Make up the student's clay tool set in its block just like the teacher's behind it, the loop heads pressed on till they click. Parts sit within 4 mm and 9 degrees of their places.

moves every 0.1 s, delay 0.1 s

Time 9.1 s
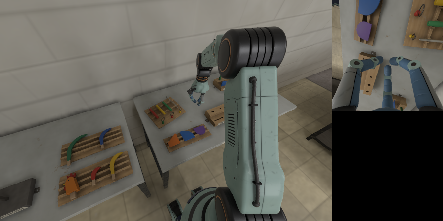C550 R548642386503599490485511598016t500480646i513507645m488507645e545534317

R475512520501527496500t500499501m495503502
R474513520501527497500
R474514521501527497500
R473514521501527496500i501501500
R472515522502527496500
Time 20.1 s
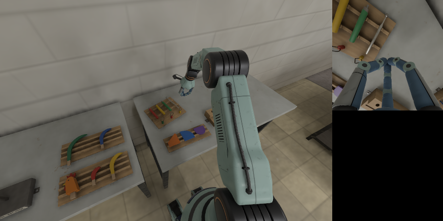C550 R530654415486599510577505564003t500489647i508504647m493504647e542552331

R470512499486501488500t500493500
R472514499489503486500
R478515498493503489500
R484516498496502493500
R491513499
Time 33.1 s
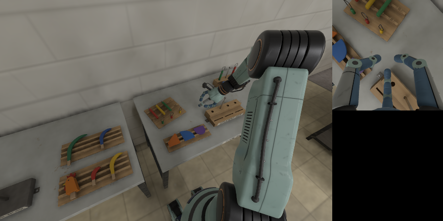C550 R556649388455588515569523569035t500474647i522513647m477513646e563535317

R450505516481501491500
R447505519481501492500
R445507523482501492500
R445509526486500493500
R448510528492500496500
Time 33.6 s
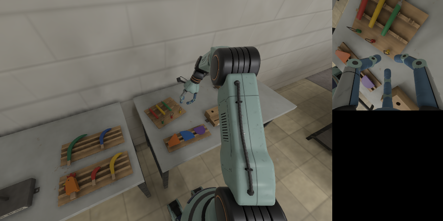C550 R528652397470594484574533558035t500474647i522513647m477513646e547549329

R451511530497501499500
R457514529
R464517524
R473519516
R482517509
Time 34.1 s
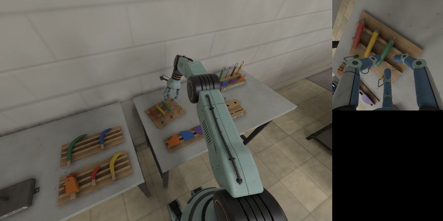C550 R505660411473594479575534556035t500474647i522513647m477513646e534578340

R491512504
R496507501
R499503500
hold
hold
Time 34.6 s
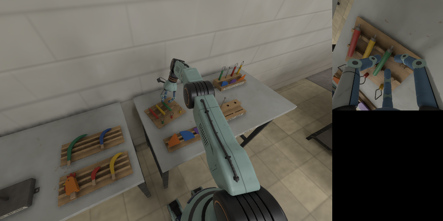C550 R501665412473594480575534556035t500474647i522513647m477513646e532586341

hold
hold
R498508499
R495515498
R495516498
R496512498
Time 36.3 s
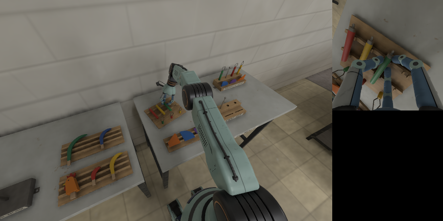C550 R499671411473594480575534556023t500481647i517510647m483510646e531589341

Rt500507496i494496496m504497497
Rt500507497i495496497
Rt500507498i495496498m505496498
hold
hold
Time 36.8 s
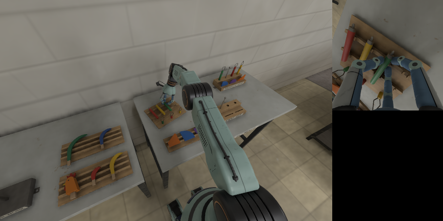C550 R499671411473594480575534556018t500482647i513510645m486510645e531589341

hold
R500498500
R500494500
R502488500
R505483500502501501500t500506498m501497499
R514474501507502504500i498496499
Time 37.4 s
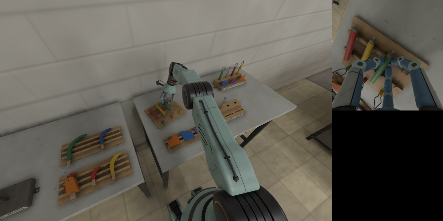C550 R499669411473594480575534556017t500483647i512510645m487510645e531587341

R524466502512502506500t500505498i499497499
R535463502517503509500i500497499m500498499
R542465502520504511500t500504498i501498500m499499500
R545469501521504511500t500503498m498499500
R543475500520503511500t500504498i500497499m500498500
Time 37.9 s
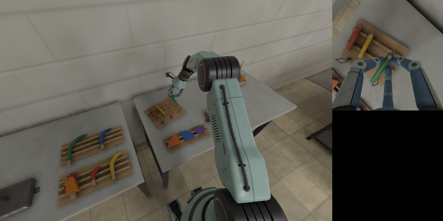C550 R513651413459591506574529561018t500482647i513510646m487510645e541555332

R541481497519503510500t500506497i498496498m502497498
R537486495518503509500i497496498m503496498
R534488492517503509500t500505498m502497499
R533491490516503508500t500504499i499497500m500498500
R534493487517503509500
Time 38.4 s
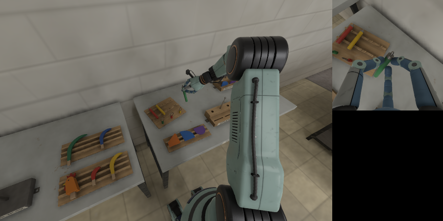C550 R534641412445574538573521565016t500483646i512509645m487509645e555539322

R536494484518503510500i499497499
R540496480520503510500
R544498476523503511500
R546500471524504512500
R547502469523504512500
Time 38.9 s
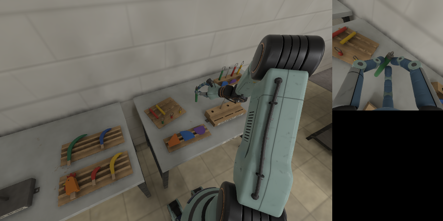C550 R555637402437544564574511566016t500483647i512509645m487509645e569539319

R545506470521503511500
R540510473518502509500
R530513479512501507500
R520514485507501504500
R510512492i500498499
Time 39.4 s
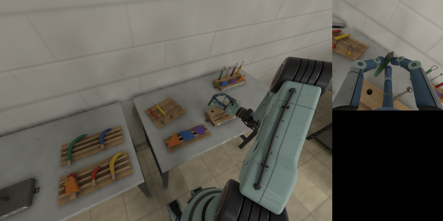C550 R577639388437508577577502563016t500483647i512509645m487509645e591554320

R503509497
R501506499
hold
hold
Ri499497499
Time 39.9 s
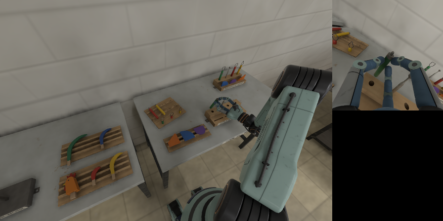C550 R580643386437505578578501563016t500483647i513510645m487509645e595559321

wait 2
R500501499503500499500
R501502498508500496500
R502502498508500495500
R501503499
R500503500501500500500
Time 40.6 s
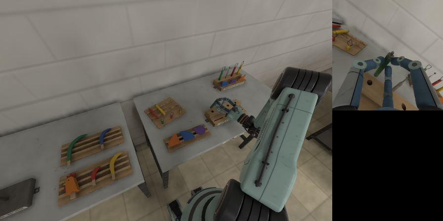C550 R581644385437502578578493563016t500483647i513509645m487509645e596561321

R500503500
R500503500
R500504500
R500504500
R500503500
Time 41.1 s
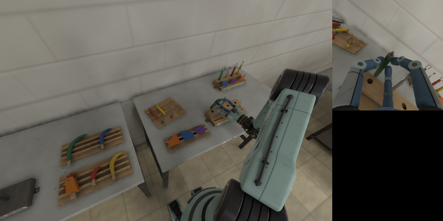C550 R581646385437501578578492563016t500483647i513509645m487509645e596563322

R500503500
R500504500
R500505500
R500505500t500497501i502501502m499500502
R500505500
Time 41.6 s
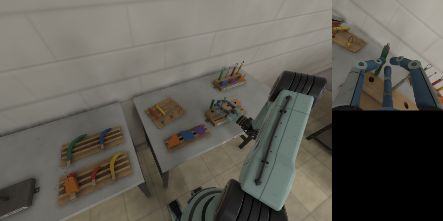C550 R581648385437501578578492563012t500487645i512507644m487508645e597565322

R500505500i502501502
hold
hold
R500500500
hold
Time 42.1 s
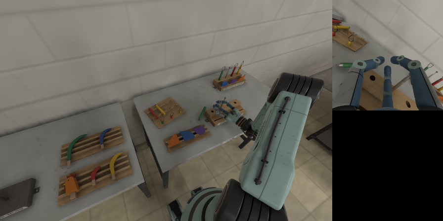C550 R581650385437501578578492563017t500483647i514508647m486508647e597566323

hold
hold
hold
hold
hold
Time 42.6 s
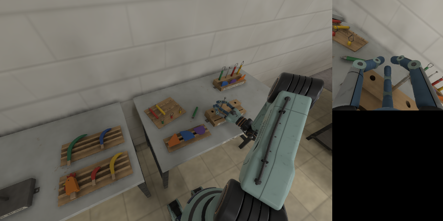C550 R581650385437501578578492563017t500483647i514508647m486508647e597566323

hold
hold
hold
hold
hold
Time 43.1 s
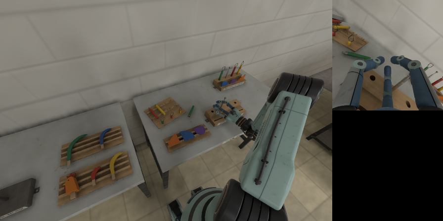C550 R581650385437501578578492563017t500483647i514508647m486508647e597566323

hold
hold
hold
hold
hold
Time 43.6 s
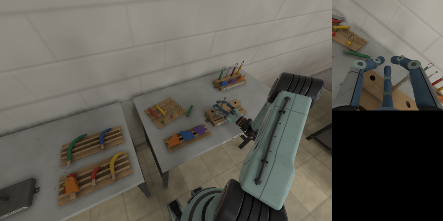C550 R581650385437501578578492563017t500483647i514508647m486508647e597566323

R494496500500497496500t500491500i508505500m492505500
R488493501501492491500
R482494502501486484500
R478498504501482477500
R477501505502479473500
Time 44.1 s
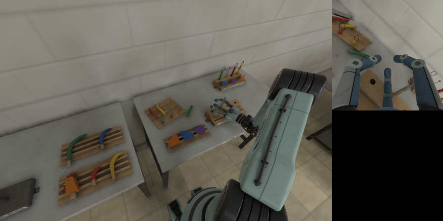C550 R576648385430509570568482571034t500475647i521513647m479513647e595561322

R478503504502477472500
R479504505501477472500
R480504506501477472500
R480504507502477472500
R479504507502477472500
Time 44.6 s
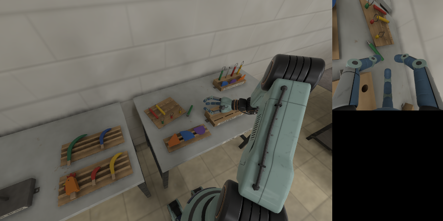C550 R564651387421547539517456588036t500474647i522513647m478513647e582551323

R479504507501477471500
R479505507501477472500
R479506507502477472500
R479507508502478472500
R478509508502478471500
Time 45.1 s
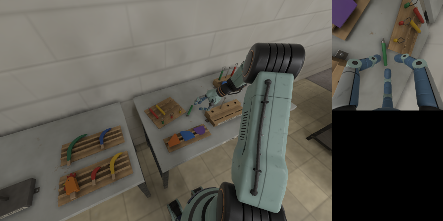C550 R553655390445583510455460580036t500474647i522513647m478513647e565544324

R478510507502478472500
R479512507502478473500
R481515506502481476500
R485517504501486482500
R490517503500491489500
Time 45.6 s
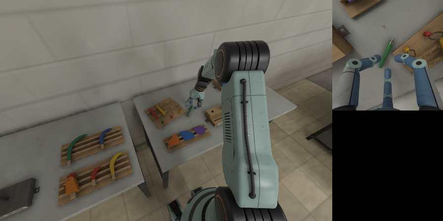C550 R543661394490599500415491552036t500474647i522513647m478513647e546544326

R495514502500496495500
R498510500
R500505499
hold
hold
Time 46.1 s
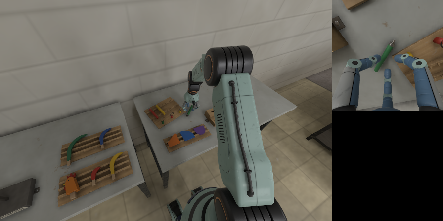C550 R541668394500600500410500544036t500474647i522513647m478513647e541548328

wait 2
R500502500
R501504500
R501505500
R501505500501500499500
R501506500
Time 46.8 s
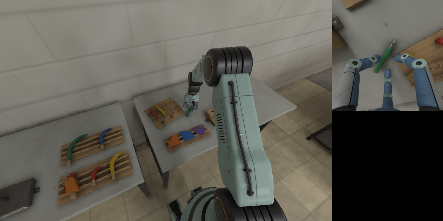C550 R541669394500600500410500545036t500474647i522513647m478513647e542549329

R500506500
R500506500
R501505501
R501505501
R500506500
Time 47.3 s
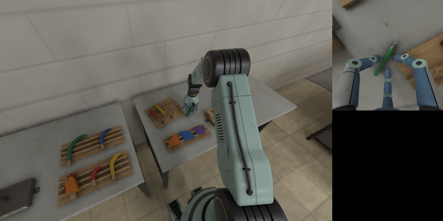C550 R541672394501600501410500544036t500474647i522513647m478513647e541551330

R500506500
R500506500
R501505500
R500505500
R500505500
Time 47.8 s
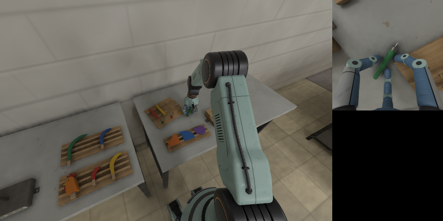C550 R542676394501600501410500544036t500474647i522513647m478513647e542553331

R500504500
R500500500
hold
hold
hold
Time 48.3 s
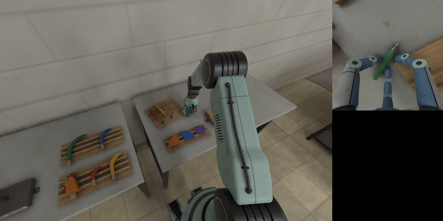C550 R541676395501600501410500545036t500474647i522513647m478513647e541553331

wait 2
Rt500505500i496497500m505497500
hold
Rt500505500i496497500m505497500
Rt500505500i496497500m504497500
Rt500501500i499499500m502498499
Rt500504498i495497498m506496497
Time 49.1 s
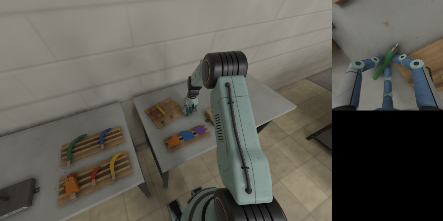C550 R541676394501600501410500545025t500480647i518510647m483510647e541553331

Rt500505497i494496496m507496496
Rt500506497i494496497
Ri495497498m505496498
hold
hold
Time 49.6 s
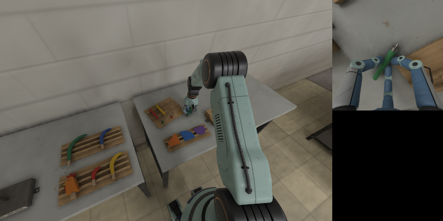C550 R541676394501600501410500545017t500481646i513509645m488509645e541553331

hold
R500498500
R500496500
R500493500
R500491500
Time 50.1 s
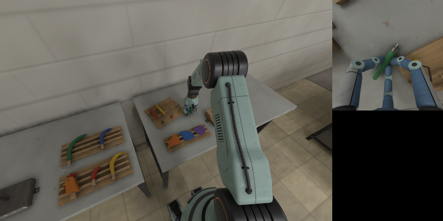C550 R541675394501600501410500545016t500481646i512509644m489509645e541552331

R501491500
R501492500
R500494500
R500496500
R500498500
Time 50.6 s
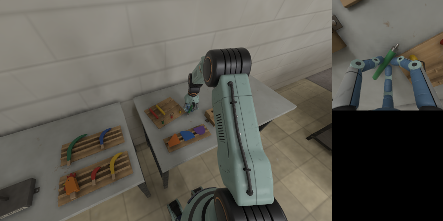C550 R542671394501600501410500545016t500481646i512509644m489509645e542550329

hold
hold
R502491499501502503500
R505483499501506507500
R511480497501513514500
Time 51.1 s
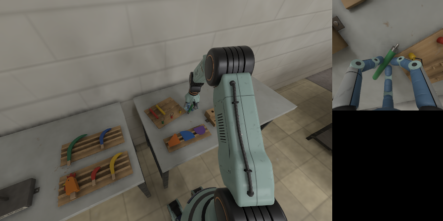C550 R542668394498600502412497547016t500481646i512509644m489509645e542548328

R515480496501519520500
R518481495501522525500
R519484495501524527500
R519486495502525527500
R519487495502525527500
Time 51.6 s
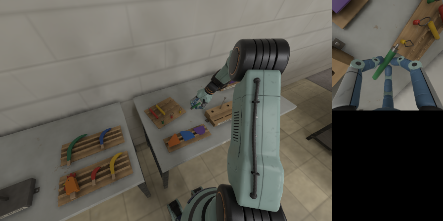C550 R549658392460591512444465575016t500481646i512509644m489509645e556542324

R518489495502525527500
R518490494502525527500
R518490494502525527500
R517491495502525527500
R517492495502525527500
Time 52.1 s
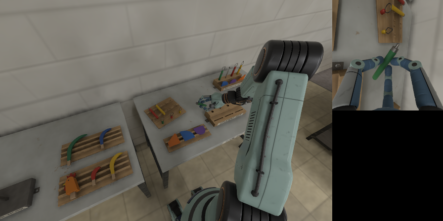C550 R558651390434562542507449586016t500481646i512509644m489509645e571541320

R517492494502525527500
R518492494502525527500
R518492494502525527500
R519492494502525527500
R520493494502525527500
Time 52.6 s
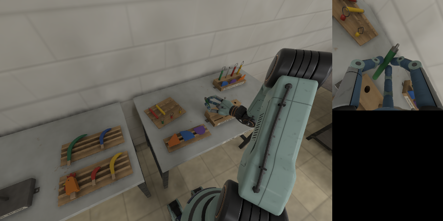C550 R568645388439527575567466566016t500481646i512509644m489509645e582546320

R520496494502523525500
R520500494502521522500
R516507496502516517500
R512512497502510511500
R507512499501505505500
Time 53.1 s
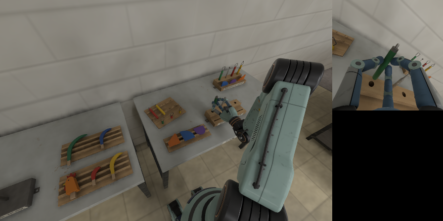C550 R579645386465505594594497535016t500481646i512509644m489509645e587555323

R502509500
R499505500
hold
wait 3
R500502499
R500504499
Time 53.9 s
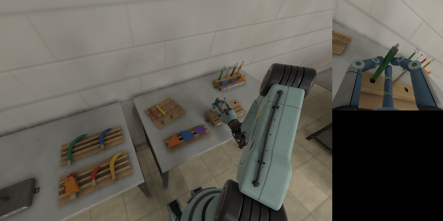C550 R580648385468504595595499532016t500481646i512509644m489509645e588560325

R500505500
R500505500
R500504500
R500504500
R500503500
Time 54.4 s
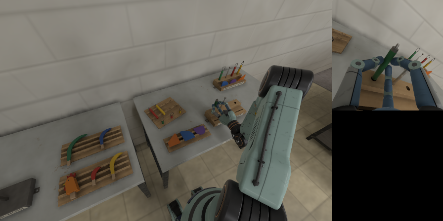C550 R580651385468504595595499532016t500481646i512509644m489509645e589562326

R500503500
R500504500
R499504500
R499504500
R500504500
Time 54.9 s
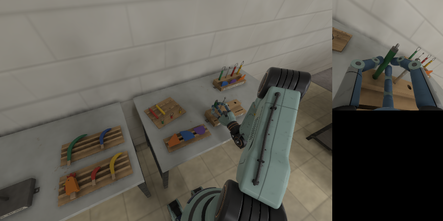C550 R580653385468504595595499532016t500481646i512509644m489509645e589564327

R500505500
R500505500
R500504500496500498500
R500501500489500496500
R500500500485501495500
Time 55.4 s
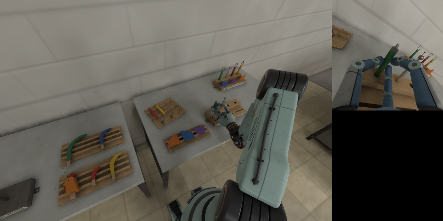C550 R580655385468506594595499532016t500481646i512509644m489509645e589565327

R500502500486501496500
R500504500488500496500
R500504501489500496500
R500504501490500497500i499497499m500498499
R500503500493500498500
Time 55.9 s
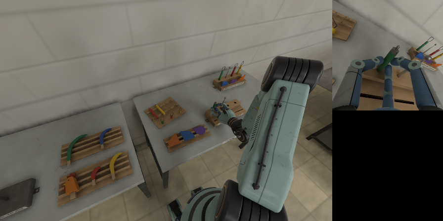C550 R580657385470531590595499532014t500481646i512509644m490508644e584552323

R500501500496500498500
hold
hold
Rt500504499m500498500
Rt500501500i500499500m500499500
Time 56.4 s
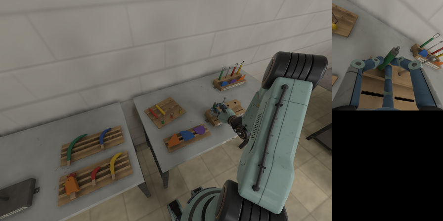C550 R580658385471538588595499532014t500481646i511509644m490508644e583549322

Rt500499500i501500500m499500500
Rt500497500i503502500m497502500
Rt500495499i505502500m495503500
Rt500492500i509504501m490505501
Rt500495501i508503502m490504502
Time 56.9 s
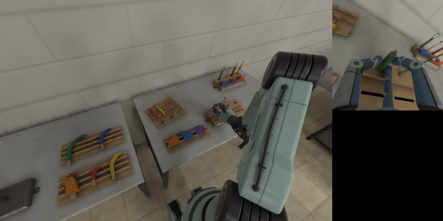C550 R580658385471538588595499532023t500477646i515511644m487510644e582549322

Rt500498501i506502502m492503502
R501499499i504501501
R503493493500499501500
R505485486500498502500t500501500i501500500
R506479481498493507500
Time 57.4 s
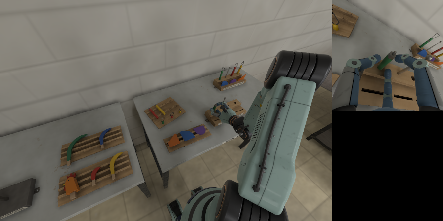C550 R581656383470538588594500533037t500473647i523514646m478513646e583548321

R505477481494486511500
R491481488489480515500
R473487496486476517500
R462493502481474516500
R459498504477473513500
